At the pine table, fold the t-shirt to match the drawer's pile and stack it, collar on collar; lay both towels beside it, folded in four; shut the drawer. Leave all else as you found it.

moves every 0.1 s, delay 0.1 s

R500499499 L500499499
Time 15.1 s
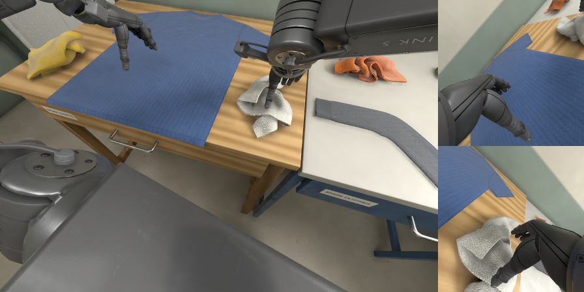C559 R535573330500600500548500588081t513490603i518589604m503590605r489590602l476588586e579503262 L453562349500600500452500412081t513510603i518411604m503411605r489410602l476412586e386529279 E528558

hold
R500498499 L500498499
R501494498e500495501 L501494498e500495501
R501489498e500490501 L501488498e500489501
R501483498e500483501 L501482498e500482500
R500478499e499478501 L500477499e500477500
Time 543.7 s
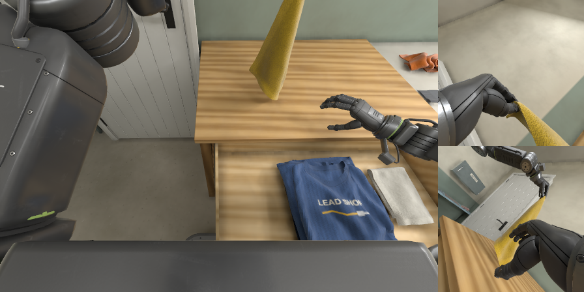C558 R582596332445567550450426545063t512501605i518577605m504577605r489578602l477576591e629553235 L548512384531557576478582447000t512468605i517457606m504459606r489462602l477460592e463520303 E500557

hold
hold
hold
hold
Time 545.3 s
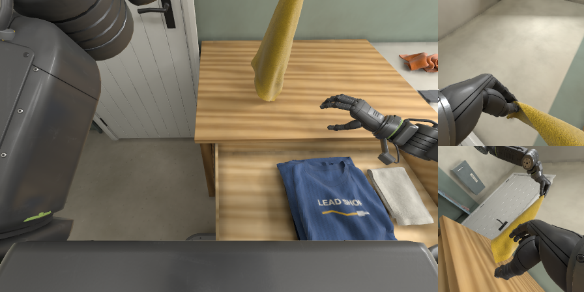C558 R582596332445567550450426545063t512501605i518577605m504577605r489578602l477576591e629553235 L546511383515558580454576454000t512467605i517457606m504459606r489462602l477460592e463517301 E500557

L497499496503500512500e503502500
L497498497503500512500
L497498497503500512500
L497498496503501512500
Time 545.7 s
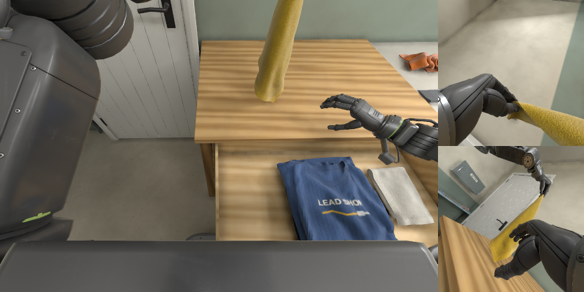C558 R582596332445567550450426545063t512501605i518577605m504577605r489578602l477576591e629553235 L545511382507557582444570456000t512467605i517457606m504459606r489462602l477460592e463517301 E500557

L497498496503501512500
L497498496503500512500
L497499496504500512500e503502501
L497499496503500512500
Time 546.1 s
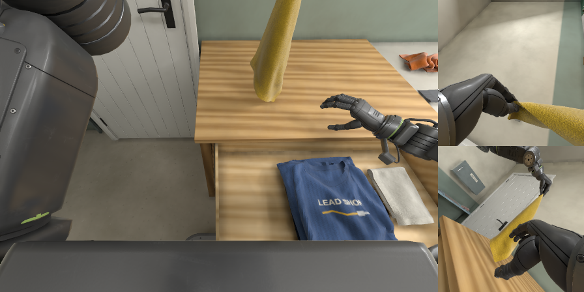C558 R582596332445567550450426545063t512501605i518577605m504577605r489578602l477576591e630553235 L545511382500554584434563459000t512467605i517457606m504459606r489462602l477460592e463515300 E500557

L497499497503500512500
L497498497503501512500
L497498496503501512500
L497499496503501512500
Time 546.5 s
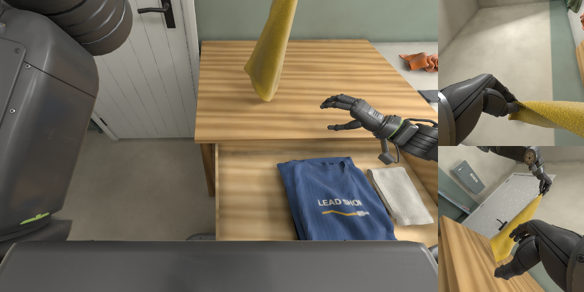C558 R582596332445567550450426545063t512501605i518577605m504577605r489578602l477576591e629553235 L544510381493550586426555462000t512467605i517457606m504459606r489462602l477460592e464515300 E500557

L497499496504500512500
L497499496504500512500e504503501
L497499496503500512500e504503501
L497499496503500513500
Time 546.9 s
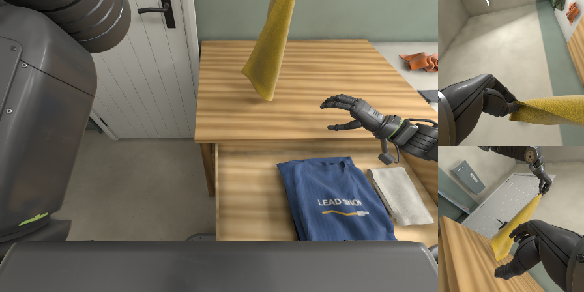C558 R582596332445567550450426545063t512501605i518577605m504577605r489578602l477576591e629553235 L543510381487545588419546464000t512467605i517457606m504459606r489462602l477460592e464514299 E500557

L497499496503500513500
L497499496503500512500
L497498496503501512500
L497499496503501512500
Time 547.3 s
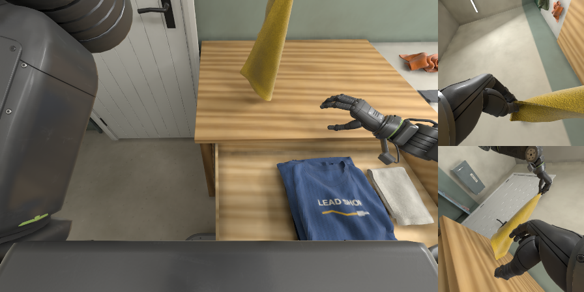C558 R582596332445567550450426545063t512501605i518577605m504577605r489578602l477576591e629553235 L543510380480540590413535466000t512467605i517457606m504459606r489462602l477460592e465514299 E500557

L497499497503501512500
hold
L498499498
L498499498
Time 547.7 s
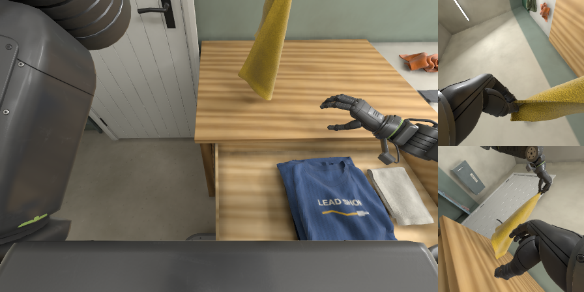C558 R582596332445567550450426545063t512501605i518577605m504577605r489578602l477576591e629553235 L542510379477535591409525467000t512467605i517457606m504459606r489462602l477460592e465513298 E500557

hold
hold
hold
hold
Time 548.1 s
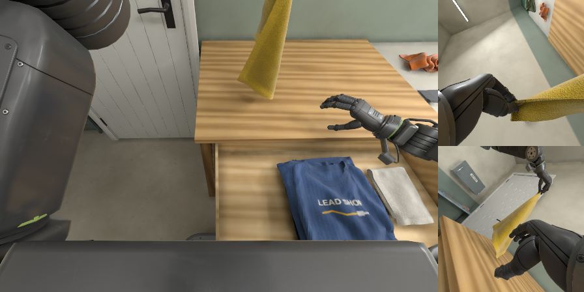C558 R582596332445567550450426545063t512501605i518577605m504577605r489578602l477576591e629553235 L542510379477535591409525467000t512467605i517457606m504459606r489462602l477460592e465513298 E500557

hold
hold
hold
hold
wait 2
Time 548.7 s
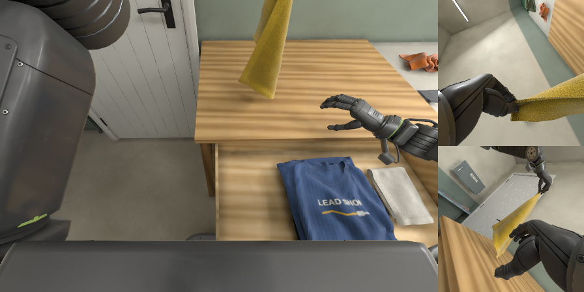C558 R582596332445567550450426545063t512501605i518577605m504577605r489578602l477576591e629553235 L542510379477535591409525467000t512467605i517457606m504459606r489462602l477460592e465513298 E500557

hold
hold
hold
hold
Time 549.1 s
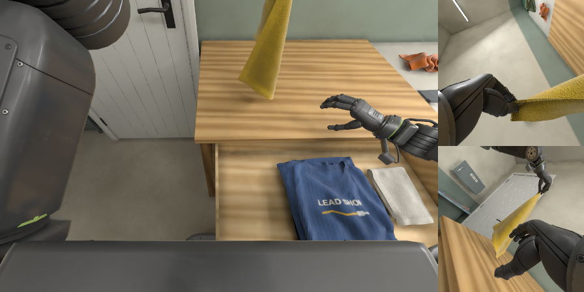C558 R582596332445567550450426545063t512501605i518577605m504577605r489578602l477576591e629553235 L542510379477535591409525467000t512467605i517457606m504459606r489462602l477460592e465513298 E500557

hold
hold
hold
hold
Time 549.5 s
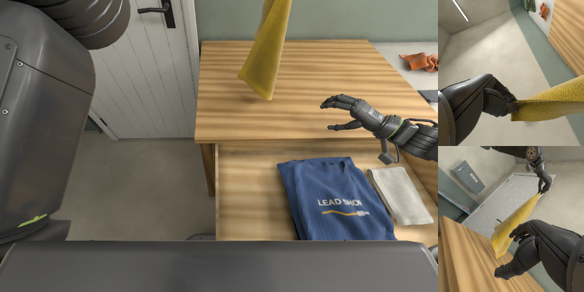C558 R582596332445567550450426545063t512501605i518577605m504577605r489578602l477576591e629553235 L542510379477535591409525467000t512467605i517457606m504459606r489462602l477460592e465513298 E500557

hold
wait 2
L501500489
L504501480e499503503
L507501473
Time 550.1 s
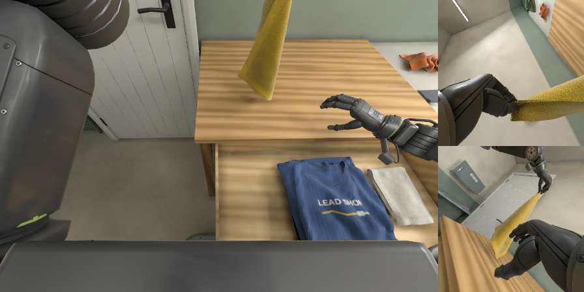C558 R582596332445567550450426545063t512501605i518577605m504577605r489578602l477576591e629553235 L542510378477535591409525467000t512467605i517457606m504459606r489462602l477460592e465512298 E500557

L508501471
L508501471
L508501471
L506502473
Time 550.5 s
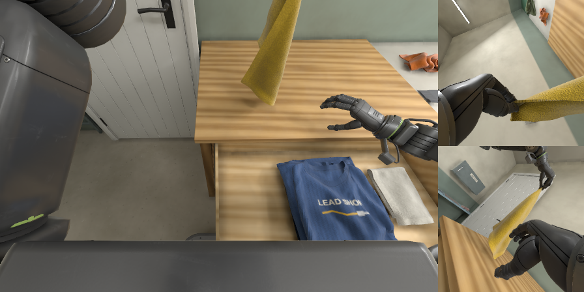C558 R582596332445567550450426545063t512501605i518577605m504577605r489578602l477576591e629553235 L545511369477534591409525467000t512467605i517457606m504459606r489462602l477460592e463512298 E500557

L504504477
L499509484
L496513491
L491518500
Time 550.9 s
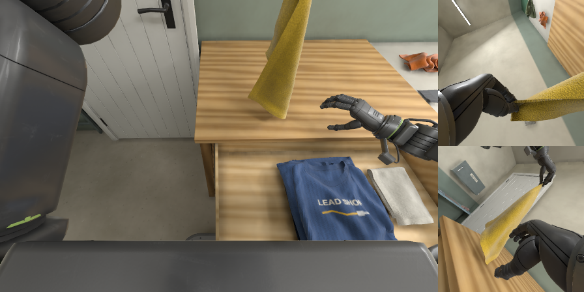C558 R582596332445567550450426545063t512501605i518577605m504577605r489578602l477576591e629553236 L547513362477534591409525467000t512467605i517457606m504459606r489462602l477460592e463511298 E500557

L488522507
L485525515500501499500e485512509
L482527521500502497500
L480529525499502496500
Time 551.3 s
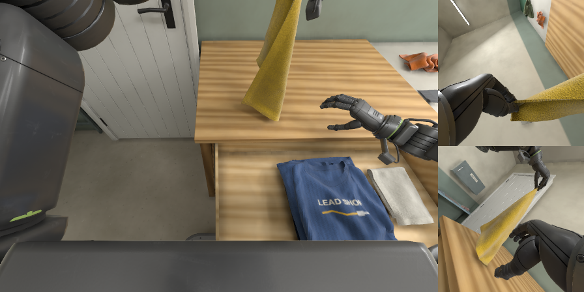C558 R582596332445567550450426545063t512501605i518577605m504577605r489578602l477576591e629553236 L544519364477534591409525468000t512467605i517457606m504459606r489462602l477460592e459514300 E500557

L479531528499503495500
L478532529499503495500
L477531529499503494500
L477530527498503493500
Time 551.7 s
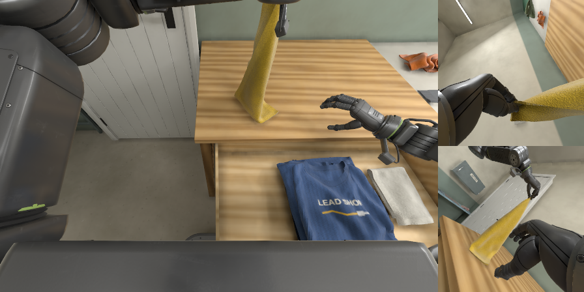C558 R582596332445567550450426545063t512501605i518577605m504577605r489578602l477576591e630553235 L537530375482536591409530470000t512467605i517457606m504459606r489462602l477460592e452521305 E500557

L476529525498503492500
L476528522498503491500e477527507
L475528521498503490500e477528506
L475527520498503489500e478529505
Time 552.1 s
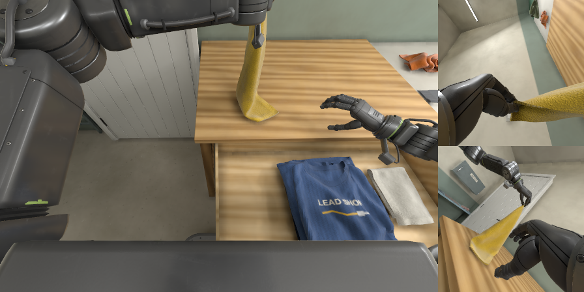C558 R582596332445567550450426545063t512501605i518577605m504577605r489578602l477576591e630553235 L530540383489540591411538473000t512467605i517457606m504459606r489462602l477460592e445530308 E500557

L475527520498503489500e479532504
L475527520498503489500e481533503
L476526518499503490500e483532502
L483519513499502493500
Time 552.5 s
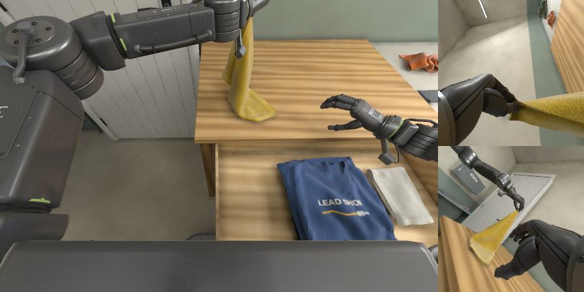C558 R582596332445567550450426545063t512501605i518577605m504577605r489578602l477576591e630553235 L522550391497543590416548475000t512467605i517457606m504459606r489462602l477460592e438540310 E500557

hold
hold
L498500499
hold
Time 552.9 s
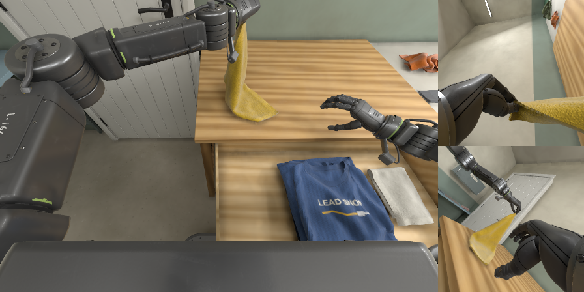C558 R582596332445567550450426545063t512501605i518577605m504577605r489578602l477576591e630553235 L520554393501544590418551476000t512467605i517457606m504459606r489462602l477460592e435545310 E500557

hold
hold
hold
hold
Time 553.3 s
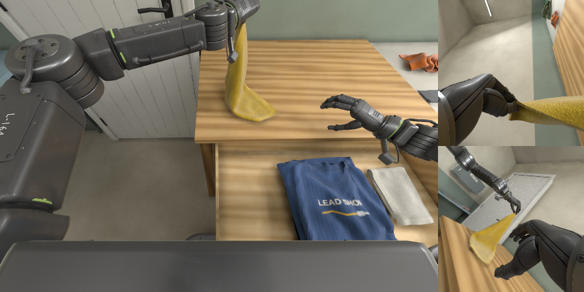C558 R582596332445567550450426545063t512501605i518577605m504577605r489578602l477576591e630553235 L519554393500544590418551475000t512467605i517457606m504459606r489462602l477460592e435546310 E500557

hold
hold
hold
hold
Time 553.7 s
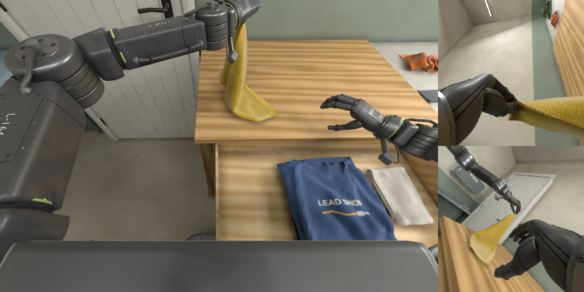C558 R582596332445567550450426545063t512501605i518577605m504577605r489578602l477576591e630553235 L519554393500544590418551475000t512467605i517457606m504459606r489462602l477460592e435546310 E500557

hold
hold
hold
hold
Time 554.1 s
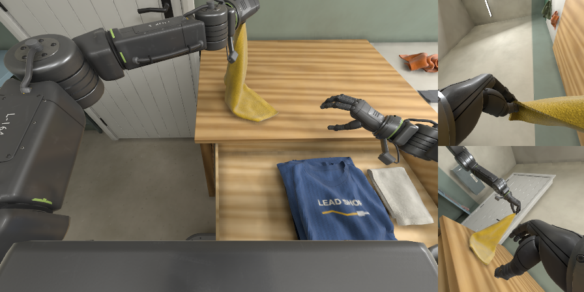C558 R582596332445567550450426545063t512501605i518577605m504577605r489578602l477576591e630553235 L519554393500544590418551475000t512467605i517457606m504459606r489462602l477460592e435546310 E500557

hold
hold
hold
hold
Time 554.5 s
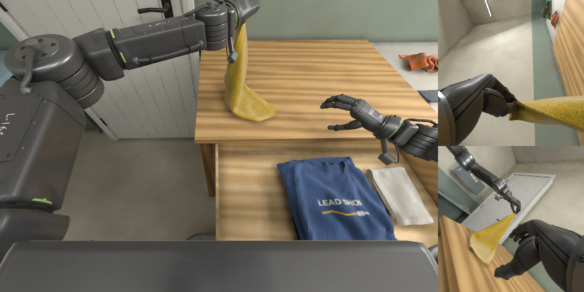C558 R582596332445567550450426545063t512501605i518577605m504577605r489578602l477576591e630553235 L519554393500544590418551475000t512467605i517457606m504459606r489462602l477460592e435546310 E500557

hold
hold
hold
hold
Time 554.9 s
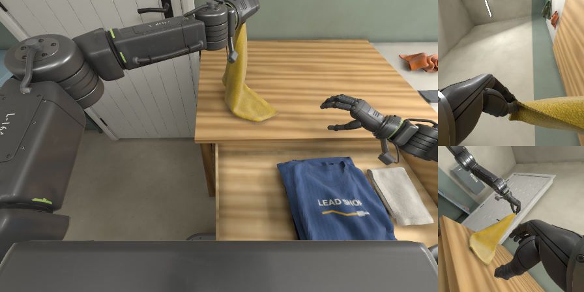C558 R582596332445567550450426545063t512501605i518577605m504577605r489578602l477576591e630553235 L519554393500544590418551475000t512467605i517457606m504459606r489462602l477460592e435546310 E500557

hold
hold
hold
hold
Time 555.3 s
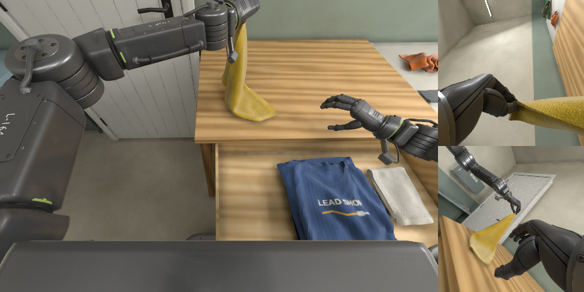C558 R582596332445567550450426545063t512501605i518577605m504577605r489578602l477576591e630553235 L519554393500544590418551475000t512467605i517457606m504459606r489462602l477460592e435546310 E500557

hold
hold
hold
hold
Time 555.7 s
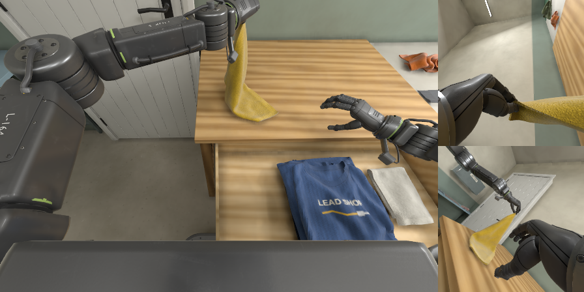C558 R582596332445567550450426545063t512501605i518577605m504577605r489578602l477576591e630553235 L519554393500544590418551475000t512467605i517457606m504459606r489462602l477460592e435546310 E500557

R491503507497498495500i500498500m500499500l500499500
R483507516494495491500t500505500i500494500m500493500r500494500l500495500
R477510523492494488500t500510500m500489500r500489500l499496500 L499499499
R475511526492493487500t500510500i500494500m500493500l499499499
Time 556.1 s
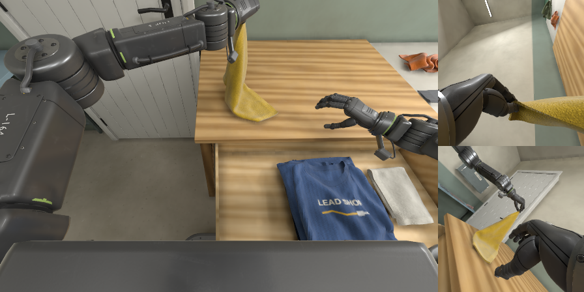C558 R579598335447572545445431546057t512503605i518573605m504574605r489575602l478571593e629554238 L519554393500544590418551475000t512467605i517457606m504459606r489462602l477460592e435546310 E500557

R475511526492493486500t500503500i500494500m500495500r500495500l499501499
R474511526492493486500t500502500r500498500l499502498
R474511526492493485500i500499500l499500498
R474511526491493485500t501507499i500498500m500498499
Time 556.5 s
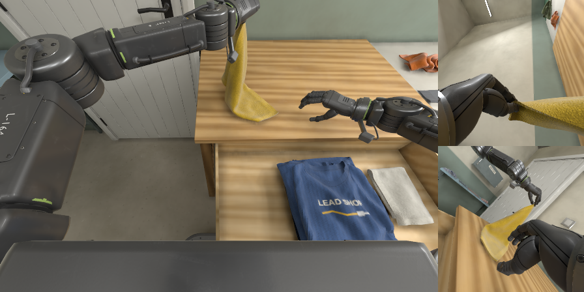C558 R571602343456583533431445547044t512510605i518567605m504567605r489567602l477569593e628557250 L519554393500544590418551475000t512467605i517457606m504459606r489462602l477460592e435546310 E500557

R474511526491493485500t500502500i500499500m500499500l500502499e483494547
R474512526491493486500t500504500i500497500m500498500l500499500e479490550
R474512526492493486500t500499500i500499500m500500501l500499500e475489551
R475511526492493485500t500499500l500499500e472491548
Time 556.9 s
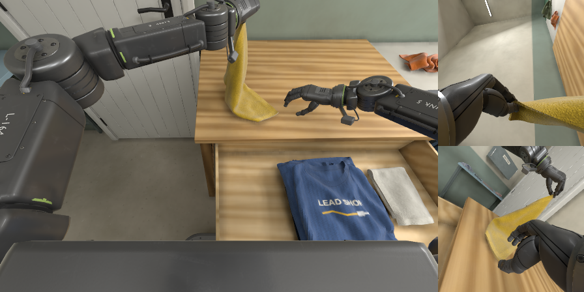C558 R563607352467592520420461545038t513514605i518565605m504565605r489567602l477569592e623555265 L520553393500544590418551475000t512467605i517457606m504459606r489462602l477460592e435545310 E500557

R475511526492493485500i500501500m500501500e468491549
R474512525492493485500
R477515520493495486500
R479517514494496486500
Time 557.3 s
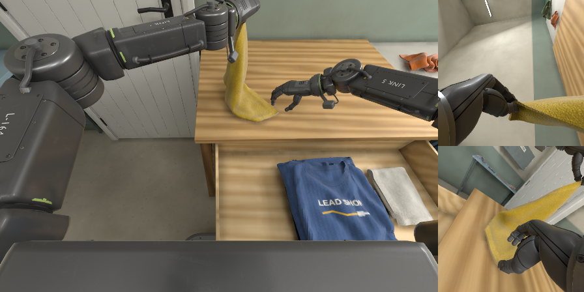C558 R556612360482598509411480541040t513513605i518566605m504566605r489567602l477568592e613552281 L520553393500544590418551475000t512467605i517457606m504459606r489462602l477460592e435545309 E500557

R482519510495497487500
R484519507495497488500
R488517505497498491500
R493514502
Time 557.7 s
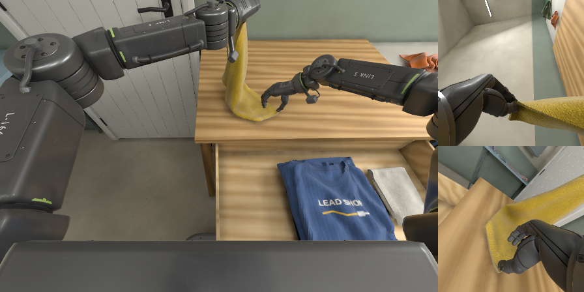C558 R551618364495600502408495539040t513513605i518566605m504566605r489567602l477568592e604551291 L520553393500544590418551475000t512467605i517457606m504459606r489462602l477460592e435545309 E500557

R497512500
R499510499
R499506499500500500500
R499503499
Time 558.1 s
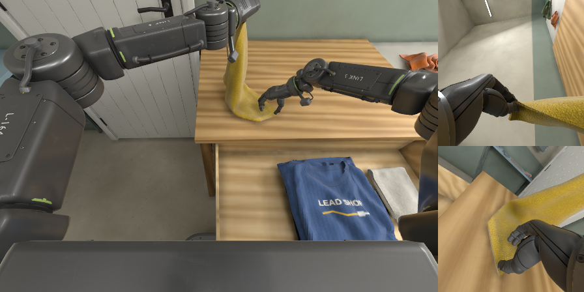C558 R550622364499600501407498538040t513513605i518566605m504566605r489567602l477568592e600552294 L520553393500544590418551475000t512467605i517457606m504459606r489462602l477460592e435545309 E500557

hold
hold
hold
hold
